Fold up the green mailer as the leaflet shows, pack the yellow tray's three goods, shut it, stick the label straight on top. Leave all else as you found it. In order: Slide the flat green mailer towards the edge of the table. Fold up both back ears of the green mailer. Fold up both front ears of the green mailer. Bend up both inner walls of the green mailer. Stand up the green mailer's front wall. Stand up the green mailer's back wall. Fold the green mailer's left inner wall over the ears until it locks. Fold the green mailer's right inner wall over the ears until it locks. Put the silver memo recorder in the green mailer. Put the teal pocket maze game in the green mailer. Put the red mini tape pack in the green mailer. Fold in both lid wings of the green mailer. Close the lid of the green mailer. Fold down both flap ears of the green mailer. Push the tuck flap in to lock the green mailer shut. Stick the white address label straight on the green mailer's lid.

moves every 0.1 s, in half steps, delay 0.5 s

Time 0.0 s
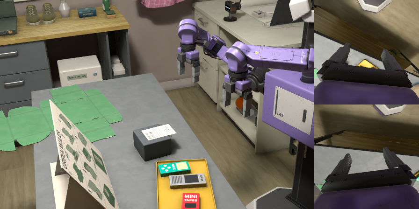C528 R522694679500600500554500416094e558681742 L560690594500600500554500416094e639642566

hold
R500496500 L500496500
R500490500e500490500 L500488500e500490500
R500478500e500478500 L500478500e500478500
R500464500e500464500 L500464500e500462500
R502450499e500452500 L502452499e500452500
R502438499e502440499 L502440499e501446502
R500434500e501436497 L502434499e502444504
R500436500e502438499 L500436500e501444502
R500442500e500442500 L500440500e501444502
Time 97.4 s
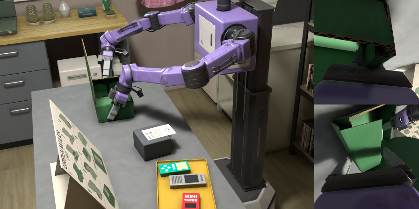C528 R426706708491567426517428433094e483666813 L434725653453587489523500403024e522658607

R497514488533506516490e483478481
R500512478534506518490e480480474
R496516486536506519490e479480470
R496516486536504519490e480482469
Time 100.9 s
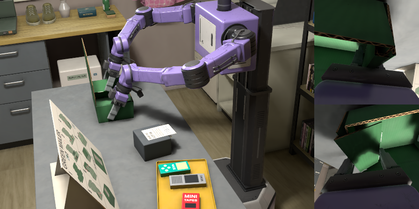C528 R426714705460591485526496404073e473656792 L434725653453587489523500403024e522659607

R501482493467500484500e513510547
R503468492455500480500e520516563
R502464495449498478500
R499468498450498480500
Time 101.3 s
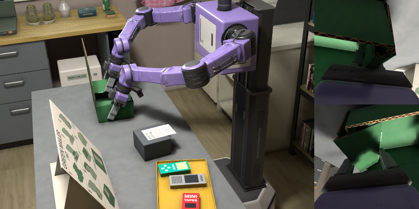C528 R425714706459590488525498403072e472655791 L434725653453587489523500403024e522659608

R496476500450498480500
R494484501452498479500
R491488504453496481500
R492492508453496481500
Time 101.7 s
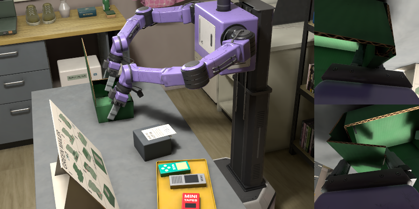C528 R426713705464590477525485404094e474657796 L434725653453587489523500403024e522659607

R492496512453496481500e531538543
R490498513453496481500
R488498514454496483500
R489500509467496488500
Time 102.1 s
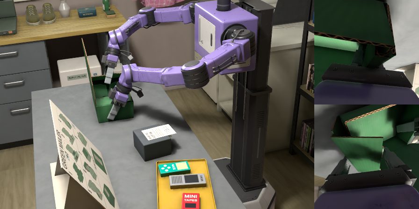C528 R426707705476583450522454414094e479660808 L434725653453587489523500403024e522658607

R492502506480498493500
hold
R495504498
hold
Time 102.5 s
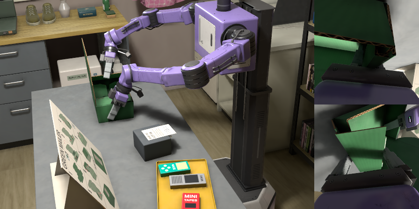C528 R426706707485569430518432429094e484666814 L434725653453587489522500403024e522659607

hold
R497488493491500495500
R498476490480500493500
R495482498467500490500
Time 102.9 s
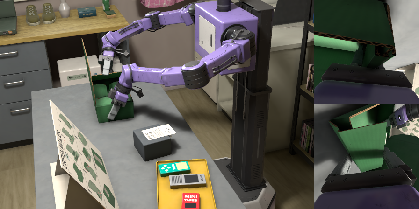C528 R425705709488561422516423438094e485668815 L434725653453587489522500403024e522659607

R491502510461500490500
R491514515468500492500
hold
hold
hold
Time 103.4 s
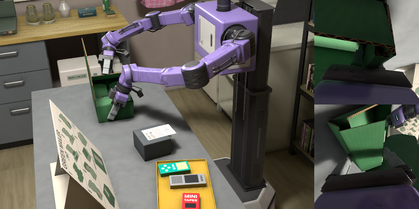C528 R426704708489558419515421441094e485668816 L434725653453587489522500403024e522659607

hold
hold
hold
hold
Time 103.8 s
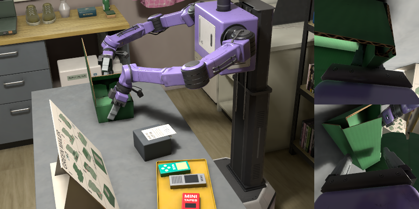C528 R425703710492544410511411456094e489673818 L434725653453587489522500403024e522659607

R496504495
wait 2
R496512491515502505460e494492496
R497518488530502509460
R496522486542504512465
R495524487547504513500
R495526487547504515500
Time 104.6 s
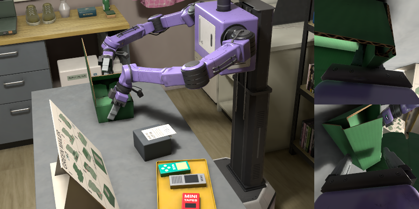C528 R425704710492543410511411456094e489673818 L434725653453587489522500403024e522659607

R495524489547504515500
R495524489548504516500e471466469
R496520491548504516500e471472462
R494520492548504516500
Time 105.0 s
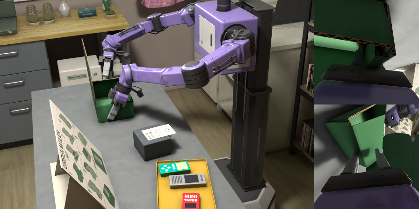C528 R425706709488556418515419443051e486669816 L434725653453587489522500403024e522659607

R493520490548504516500
R492524491547504519500
R490528491545504520500
R488532492538504519500
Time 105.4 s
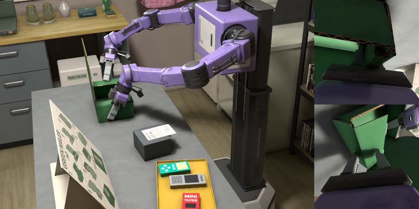C528 R426709707482572432519435426051e482664813 L434725653453587489522500403024e522659607

R487534495533504516500e483498455
R490528496522502510497
hold
hold
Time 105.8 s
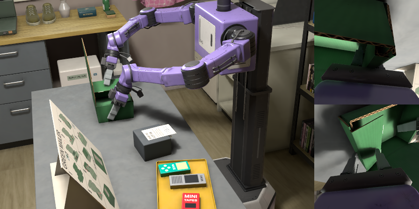C528 R426712706472585456523462411051e477659804 L434725653453587489522500403024e522659607

hold
hold
hold
hold
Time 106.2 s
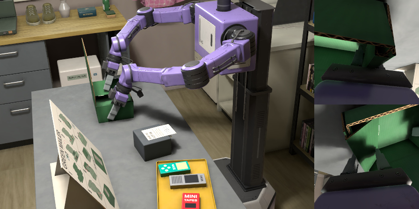C528 R425716705464589471524479405050e475658798 L434725653453587489522500403024e522659607

R494506496499500498503
hold
hold
R495506498500500500500
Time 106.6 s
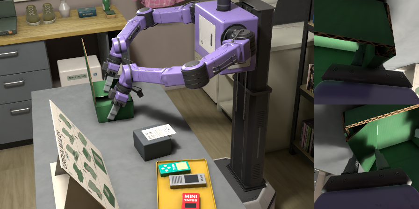C528 R425716705464589473524481405048e474658798 L434725653453587489522500403024e522659607

hold
R495506498500500500497
R495508498502500499500
R490514498508500503500
R484524498518500507500
R477532501526500511500
R474534505530500513500
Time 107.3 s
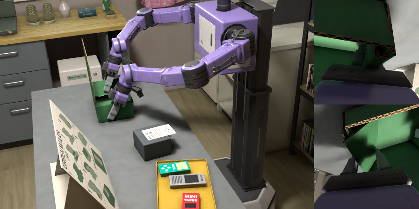C528 R424716705463589473524481405049e474658798 L434725653453587489522500403024e522659607

R476526506524502510503
hold
hold
R494506501503500501500
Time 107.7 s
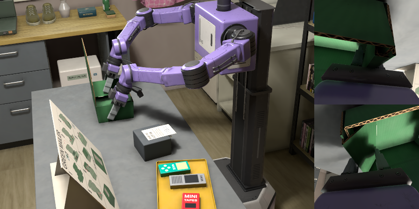C528 R424718705461589478525487404048e474658796 L434725653453587489522500403024e522659607

hold
R495504498
hold
hold
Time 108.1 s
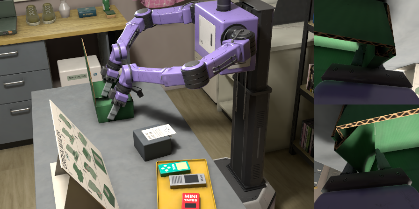C528 R421721706457589489524499403051e472658790 L434725653453587489523500403024e522658607

R492508501498500501473
R490510507494500502500
R488512512493500503500
R491514508
R489520511502500504500
R491526508509500505500e500512496
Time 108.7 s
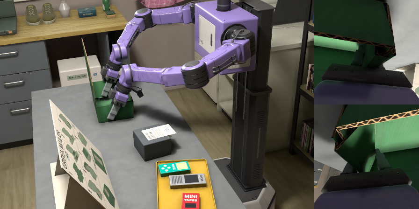C528 R421721706456589489525500403051e472658790 L434725653453587489523500403024e522658607

R492532508515500505500e498512486
R492538508519500505500e497514477
R492546508519500505500
R492550506519500505500
